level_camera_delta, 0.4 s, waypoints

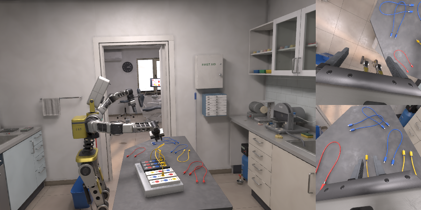R -12 554 1769, 16 71 69, 98 -20 -1, 29. L -239 392 2186, 24 97 4, 26 -2 -97, 110. Base. Camera 679, -1 15 99, 100 4 0

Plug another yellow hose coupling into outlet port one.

R502583541506518523500 L500500500 B500500500
